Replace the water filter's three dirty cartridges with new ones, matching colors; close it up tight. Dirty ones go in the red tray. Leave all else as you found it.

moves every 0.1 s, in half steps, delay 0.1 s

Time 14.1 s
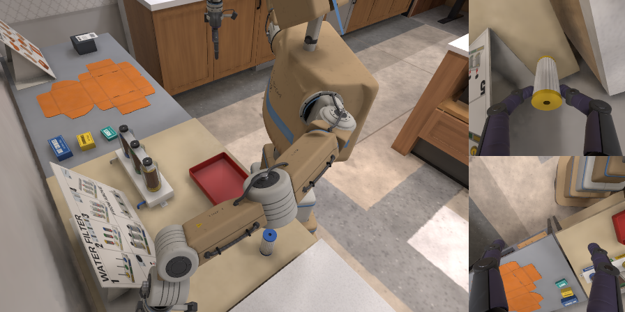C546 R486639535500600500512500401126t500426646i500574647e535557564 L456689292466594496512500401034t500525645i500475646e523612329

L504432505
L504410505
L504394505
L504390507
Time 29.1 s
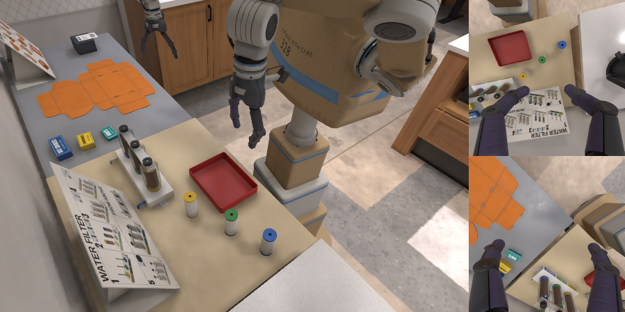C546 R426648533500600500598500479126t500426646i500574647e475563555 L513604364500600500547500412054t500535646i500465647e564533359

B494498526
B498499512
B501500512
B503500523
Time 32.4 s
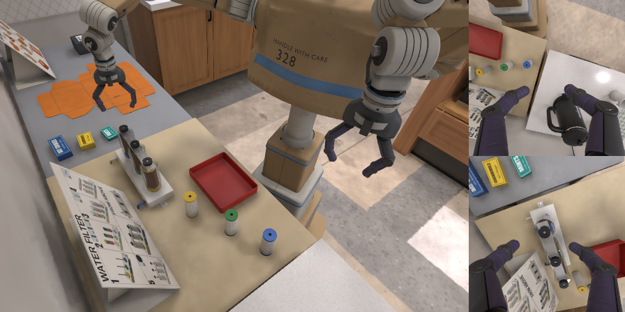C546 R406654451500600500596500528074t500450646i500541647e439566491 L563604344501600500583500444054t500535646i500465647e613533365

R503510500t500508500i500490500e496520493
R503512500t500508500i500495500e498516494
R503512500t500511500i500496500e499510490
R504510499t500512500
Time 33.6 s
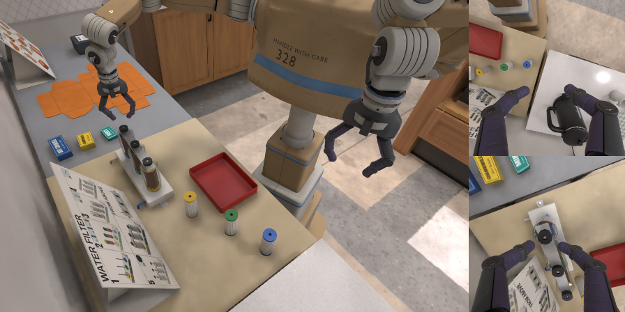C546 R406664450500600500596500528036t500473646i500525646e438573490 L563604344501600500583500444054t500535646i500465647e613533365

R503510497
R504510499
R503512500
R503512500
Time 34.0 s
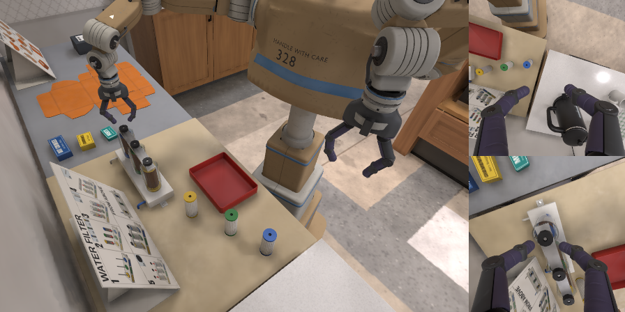C546 R406668449500600500596500528037t500473646i500526646e437576488 L563604344501600500583500444054t500535646i500465647e613533365

R504512499
R504512499
R503514500e499518490
R503518500e499524490
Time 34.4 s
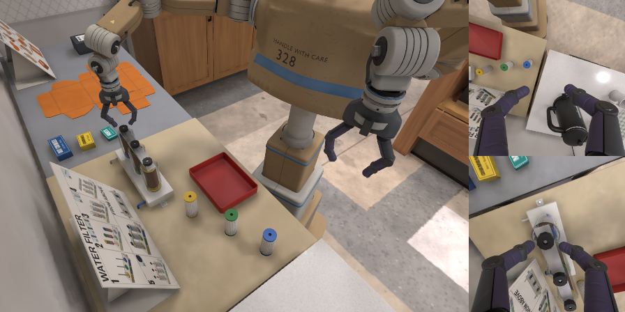C546 R406672449500600500596500528037t500473646i500526646e437578487 L563604344501600500583500444054t500535646i500465647e613533365

R504520502
R503510500
hold
R504496502
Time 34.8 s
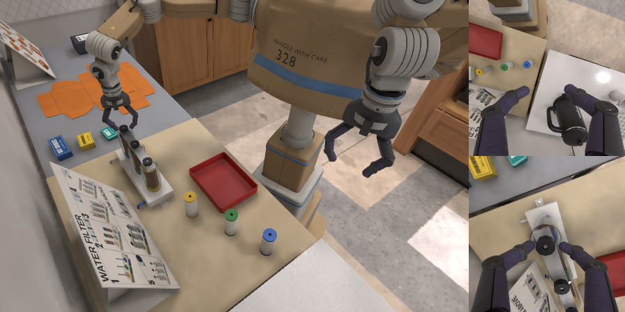C546 R406675449501600500596500528037t500473646i500526646e437581487 L563604344501600500583500444054t500535646i500465647e613533365

hold
R504496502500508500500
R503498500500546500500
R503500500501586502500
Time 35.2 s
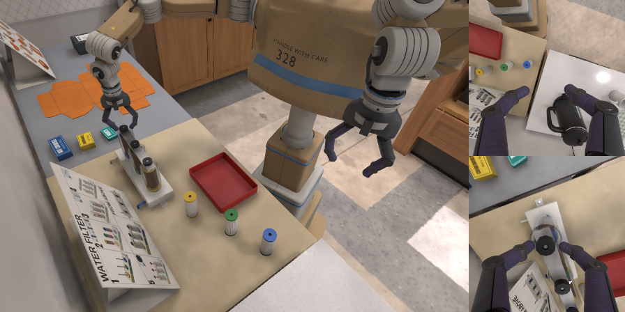C546 R406675449500600500597500525037t500473646i500526646e437581487 L563604344501600500583500444054t500535646i500465647e613533365

R504500499500604500500
R504500499500608500500
R503500500500610500500
R504500499500610500500
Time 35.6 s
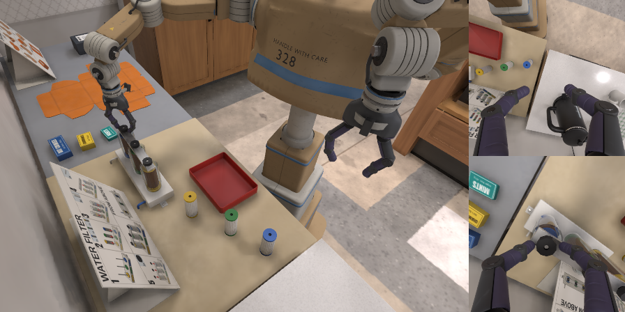C546 R406676448500600500584500446037t500473646i500526646e437585487 L563604344501600500583500444054t500535646i500465647e613533365

R504498502500612500500
R504496502500610500500e499504490
R504498502500610500500
R503496500500610500500e504498489
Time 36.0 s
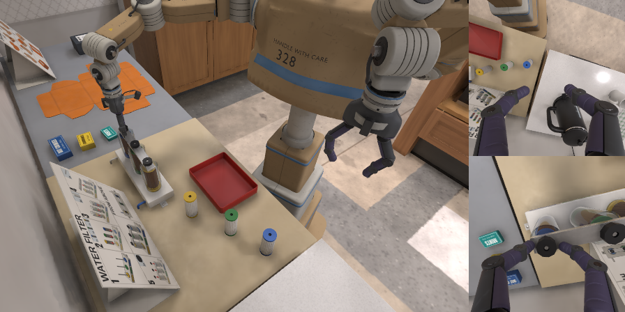C546 R406676448500600500517500401037t500473646i500526646e437587487 L563604344501600500583500444054t500535646i500465647e613533365

R504496502500610500500
R506498500500610500500e499500490
R504498502500608500500
R503494500498610501500t500504500i500495500e500498494
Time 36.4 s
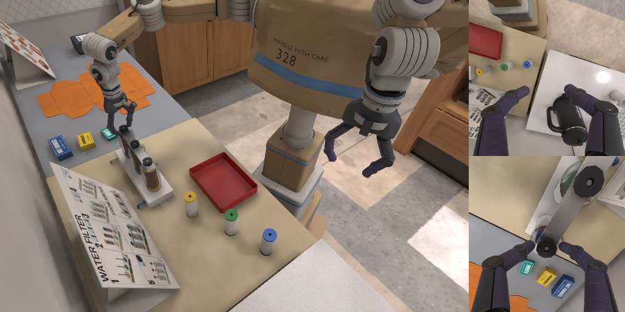C546 R406677448500600501447501415037t500473646i500526646e437587486 L563604344501600500583500444054t500535646i500465647e613533365

R504494502500612500500
R504496502500602500500t500504500
R504498502500564500500t500504500i500496500
R504496502500512500500t500503499i500495498
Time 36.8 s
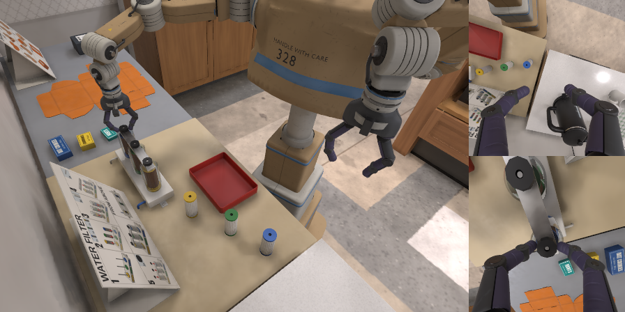C546 R406676448500600500401500485029t500477646i500522646e438588486 L563604344501600500583500444054t500535646i500465647e613533365

R504496502500458500500t500509497i500486495
R504496502498416501500t500514494i500478491
R506496500498398501500t500515494i500478491
R506494500500396500500t500515495i500478492e500486487
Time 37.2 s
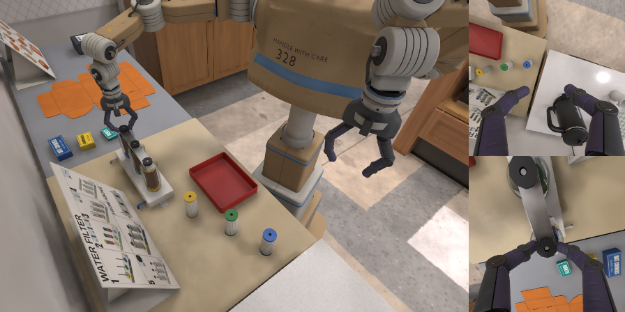C546 R406677448500600500410500457024t500479645i500520646e437587487 L563604344501600500583500444054t500535646i500465647e613533365

R504494502500396500500i500478491
R503494500500396500500
R506496500501394502500
R504496499498394501500e502486490
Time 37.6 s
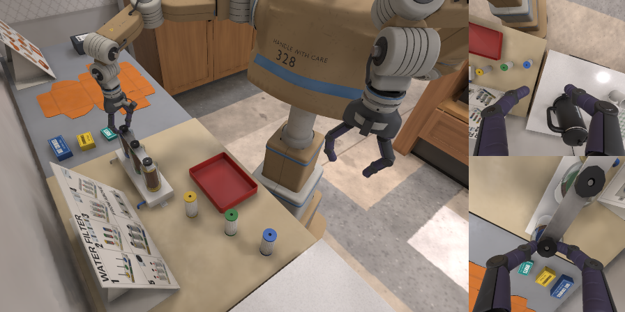C546 R406677448501600500466500406024t500479645i500520646e437584486 L563604344501600500583500444054t500535646i500465647e613533365

R503496500500396500500
R503496500500396500500
R504496499500396500500
R504496499498396501500e499500496
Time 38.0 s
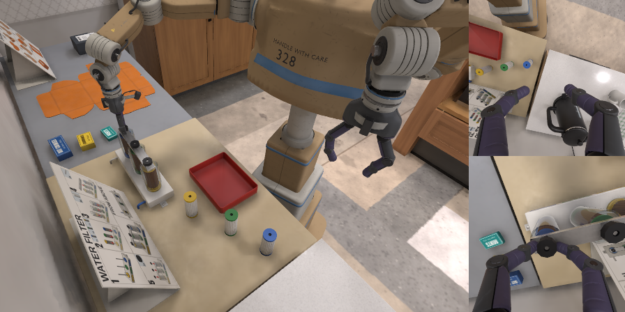C546 R406677448500600500544500410024t500479645i500520646e438581485 L563604344501600500583500444054t500535646i500465647e613533365

R504494499498394501500
R506494500500396500500e499502493
R504496499500396500500
R504496499500396500500e501504492
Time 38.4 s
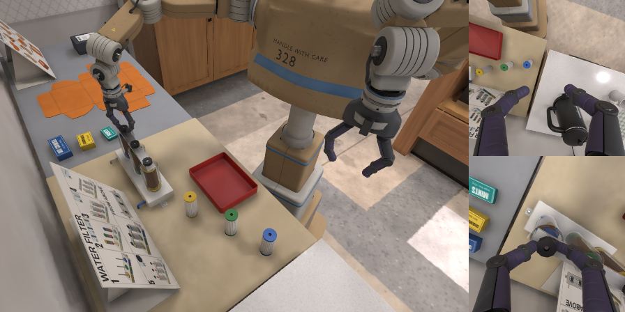C546 R406676448500600500597500477024t500479645i500519646e438581485 L563604344501600500583500444054t500535646i500465647e613533365

R504494499498394501500
R504496499498396501500e499502496
R504496499500396500500e499506490
R504496499500396500500
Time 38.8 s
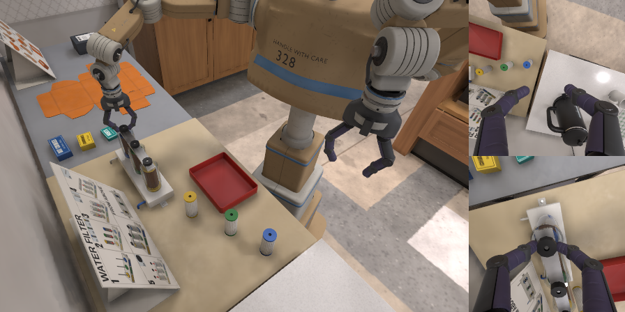C546 R406676448500600500585500553024t500479645i500520646e438581485 L563604344501600500583500444054t500535646i500465647e613533365

R506496500500394500500e502504493
R506494500500396500500e500506494
R506496500500396500500
R506496500500394500500e501504492
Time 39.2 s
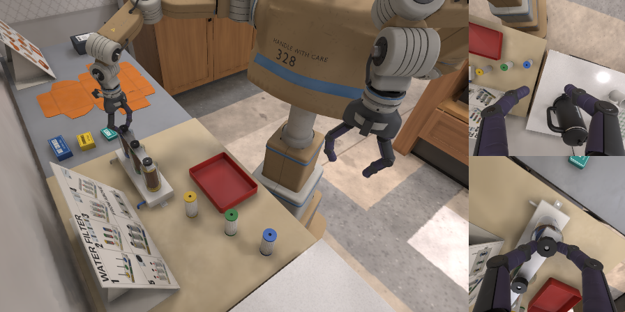C546 R406676448500600500521500598024t500479645i500520646e438580485 L563604344501600500583500444054t500535646i500465647e613533365

R507494499500396500500
R506496500500396500500e501504492
R506496500500394500500
R506496500500402500500t500511496i500483494
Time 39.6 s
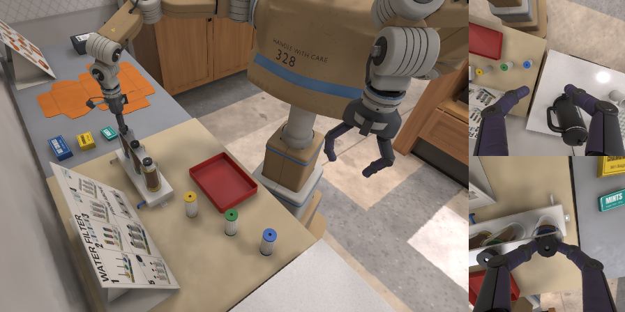C546 R406676448500600500454500589024t500480645i500520646e438581485 L563604344501600500583500444054t500535646i500465647e613533365

R506496500500438500500t500504499i500494499
R504496502500476500500t500499500i500501500
R504496502t500496500i500503500
Rt500495500i500504500
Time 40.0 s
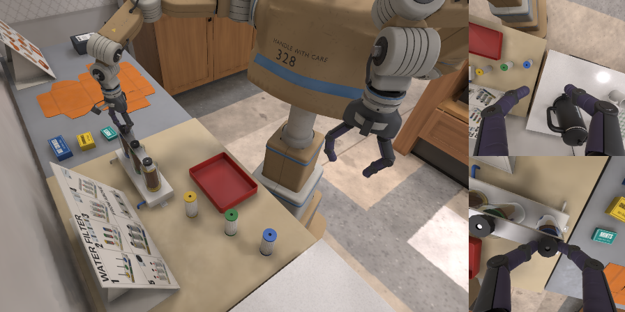C546 R406676448500600500418500558026t500479646i500522646e438579485 L563604344501600500583500444054t500535646i500465647e613533365

hold
Ri500501500
R504496502500508500500t500498500i500501500
R503496503500546500500i500501500
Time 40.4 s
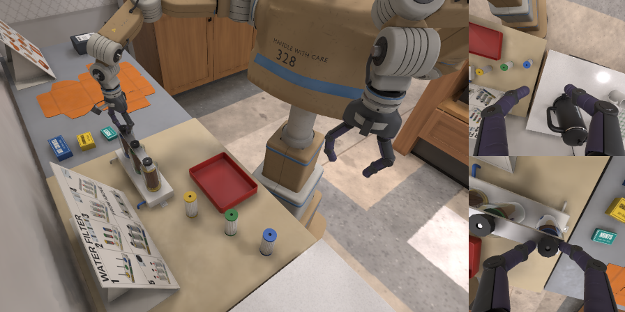C546 R406676448500600500418500557034t500475646i500526646e438579485 L563604344501600500583500444054t500535646i500465647e613533365

R503496503498586501500
R504496505500606500500t500499500i500501500
R504496502500610500500
R504496502500608500500
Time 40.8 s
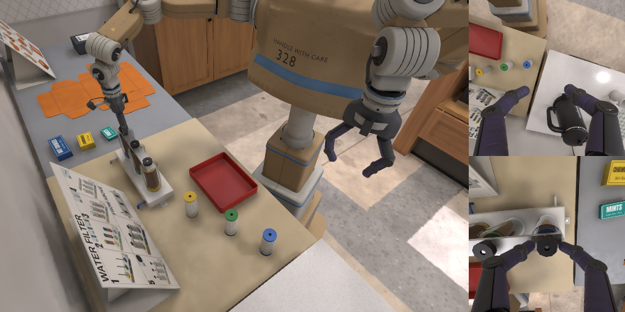C546 R406676448500600500460500592037t500473646i500526646e437581486 L563604344501600500583500444054t500535646i500465647e613533365

R504496502500608500500
R504496502500608500500
R504496502500606500500
R504496502500606500500
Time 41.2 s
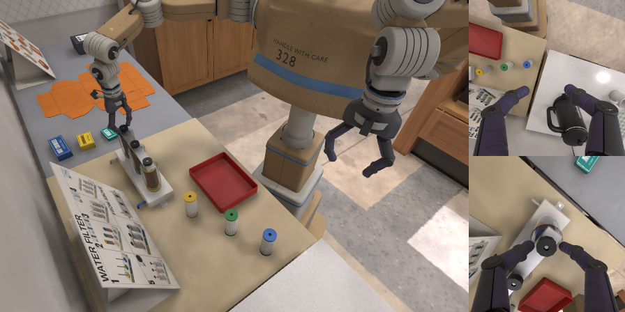C546 R406676448500600500540500592037t500473646i500527647e437585487 L563604344501600500583500444054t500535646i500465647e613533365

R503496500500610500500
R504498502500610500500e501500489
R506496500500606500500
R504496499500608500500e501500489
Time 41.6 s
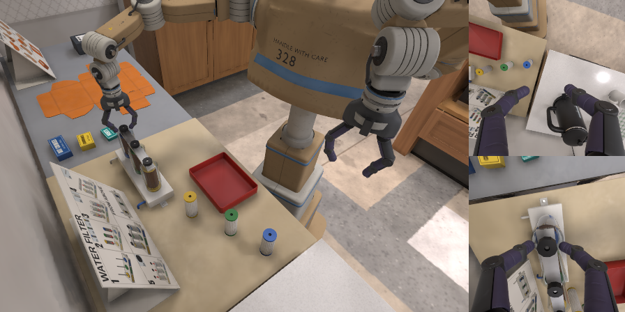C546 R406676448500600500597500524037t500473646i500527647e437586487 L563604344501600500583500444054t500535646i500465647e613532365

R504498502500608500500
R504494502500606500500e501502492
R503494500500610500500e502498487
R503496500500608500500
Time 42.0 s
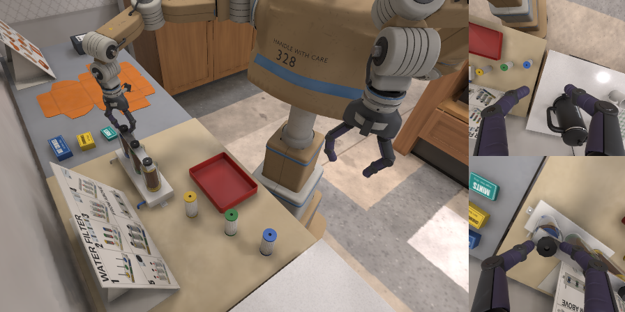C546 R406676448500600500584500445038t500473646i500527647e437586487 L563604344501600500583500444054t500535646i500465647e613533365

R506496500500608500500e502498490
R505496503500606500500
R504496502500608500500t500504500i500495500e504500492
R504498502500610500500e502500490
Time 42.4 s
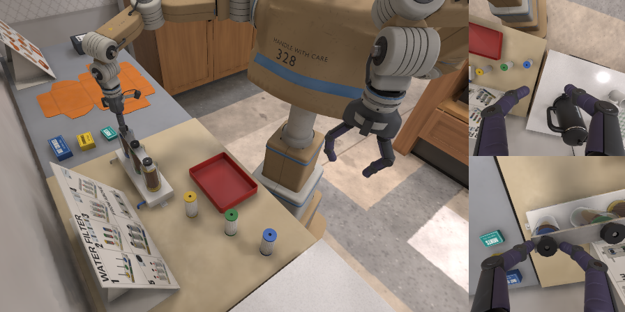C546 R406676448500600500528500404038t500473646i500527647e437586487 L563604344501600500583500444054t500535646i500465647e613533365

R503496500498602501500t500504500i500495500
R504496502498560501500t500504500i500495500
R504496502500512500500t500502500i500495499
R504496502500456500500t500508498i500487496
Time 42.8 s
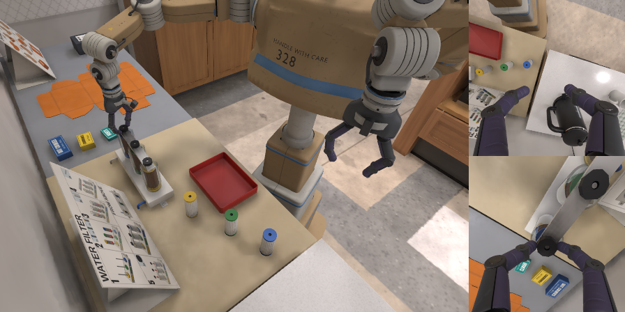C546 R406676448500600500461500408028t500478646i500522647e437587487 L563604344501600500583500444054t500535646i500465647e613533365

R504496502500412500500t500514495i500478491e502484490
R504496502500392500500t500515494i500477490
R504496502500388500500t500516494i500476490
R504496502500390500500
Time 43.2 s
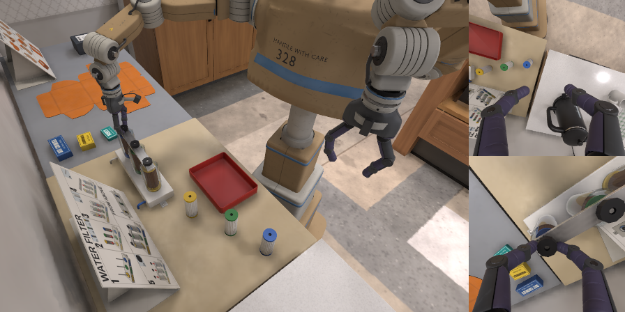C546 R406676448500600500514500401025t500479645i500521646e437584487 L563604344501600500583500444054t500535646i500465647e613533365

R504494502500392500500
R506494500500392500500
R504496502501390502500
R504494502498390501500
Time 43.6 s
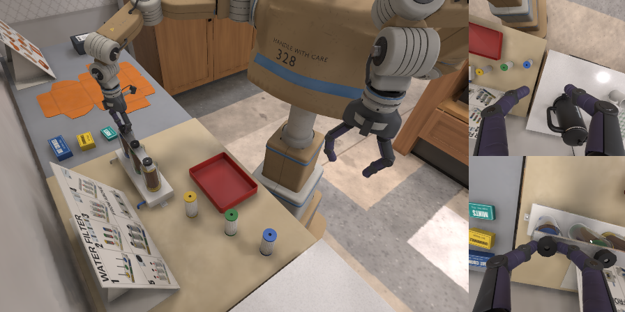C546 R406676448500600500582500442024t500479645i500520646e437582486 L563604344501600500583500444054t500535646i500465647e613533365

R504494502498390501500e500500497
R504496502500390500500
R504496502501392502500e502504490
R504494502501390502500
